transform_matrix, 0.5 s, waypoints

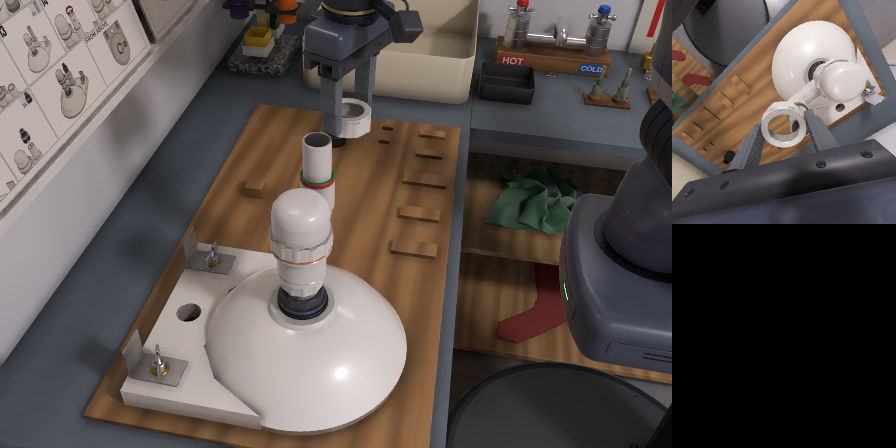R 488 106 1087, 0 -1 -100, 38 92 -1, 54. Base. Camera 369 777 1494, 14 -75 -65, -98 -21 2
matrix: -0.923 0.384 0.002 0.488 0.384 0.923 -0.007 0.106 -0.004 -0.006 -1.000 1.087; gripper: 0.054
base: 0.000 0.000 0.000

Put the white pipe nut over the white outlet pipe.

matrix: -0.923 0.385 0.001 0.524 0.385 0.923 -0.007 0.113 -0.004 -0.006 -1.000 1.069; gripper: 0.049
